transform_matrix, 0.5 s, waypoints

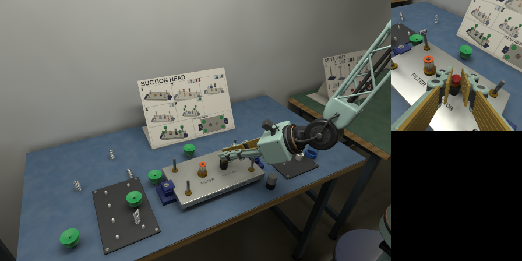R 722 -472 113, 42 -70 -58, -85 -52 0, 19. Base. Camera 1161 93 707, -39 -72 -57, -88 47 1
matrix: 0.303 -0.853 0.425 0.722 -0.493 -0.522 -0.697 -0.472 0.816 0.002 -0.578 0.113; gripper: 0.019
base: 0.000 0.000 0.000

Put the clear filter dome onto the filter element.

matrix: 0.304 -0.853 0.424 0.722 -0.493 -0.522 -0.696 -0.472 0.815 0.002 -0.579 0.113; gripper: 0.037
